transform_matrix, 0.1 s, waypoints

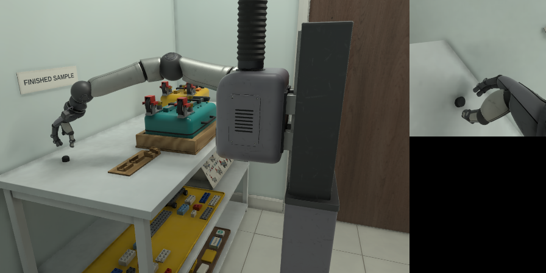R 680 -24 824, -1 -1 -100, 100 0 -1, 40, tips 13 13 105, 19 65 105, 5 66 105, -8 34 56. Base. Camera -88 718 1153, 32 -90 -31, -94 -33 -1
matrix: 0.002 1.000 -0.012 0.680 1.000 -0.002 -0.010 -0.024 -0.010 -0.012 -1.000 0.824; gripper: 0.040; thumb: 0.013 0.013 0.105; index: 0.019 0.065 0.105; middle: 0.005 0.066 0.105; ring: -0.008 0.034 0.056
base: 0.000 0.000 0.000

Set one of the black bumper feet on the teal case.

matrix: 0.009 1.000 -0.002 0.684 1.000 -0.010 -0.014 -0.024 -0.014 -0.002 -1.000 0.823; thumb: 0.013 0.013 0.104; index: 0.020 0.065 0.105; middle: 0.006 0.065 0.105; ring: -0.008 0.034 0.055
